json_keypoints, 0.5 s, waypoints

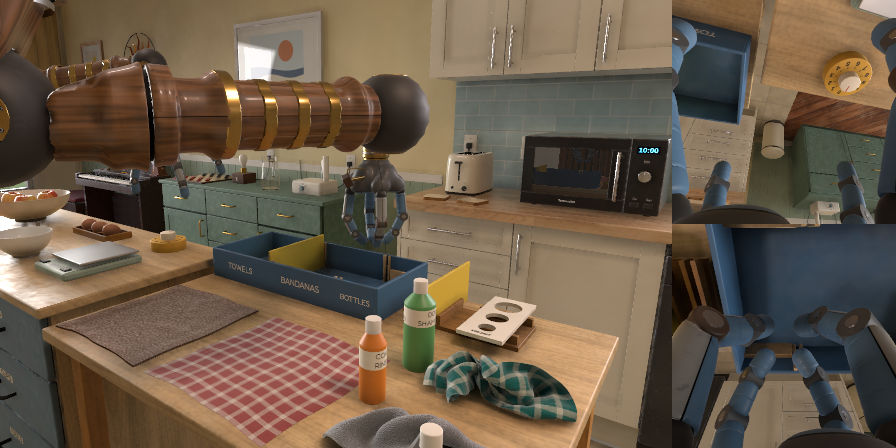R 844 -157 155, 0 0 -100, 70 72 0, 33, tips 0 -27 179, 26 0 179, 0 26 179, -27 0 179. L 680 350 269, 25 7 -97, -84 50 -18, 195, tips 0 110 179, 110 0 179, 0 -110 179, -110 0 179. Base. Camera -69 -758 437, 77 60 -23, 62 -79 0
{"right": {"points": [844.2, -157.4, 274.6, 825.8, -176.5, 154.5, 863.0, -138.2, 154.6], "thumb": [0.0, -26.6, 178.9], "index": [26.5, 0.2, 178.8], "middle": [0.0, 26.4, 178.7], "ring": [-27.1, 0.3, 178.9]}, "left": {"points": [649.9, 342.0, 384.8, 588.9, 404.1, 249.0, 770.7, 295.6, 288.6], "thumb": [0.0, 109.7, 178.9], "index": [109.7, 0.0, 178.9], "middle": [0.0, -109.8, 178.8], "ring": [-109.8, 0.0, 178.8]}, "base": [0.0, 0.0, 0.000]}

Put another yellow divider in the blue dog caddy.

{"right": {"points": [846.3, -346.5, 260.7, 827.5, -366.0, 140.8, 864.9, -327.5, 140.6], "index": [26.8, 0.1, 178.9], "middle": [-0.2, 26.7, 178.8], "ring": [-27.0, 0.3, 179.0]}, "left": {"points": [649.7, 341.1, 385.3, 588.7, 403.3, 249.6, 770.6, 294.8, 289.1]}, "base": [0.0, -0.1, 0.000]}
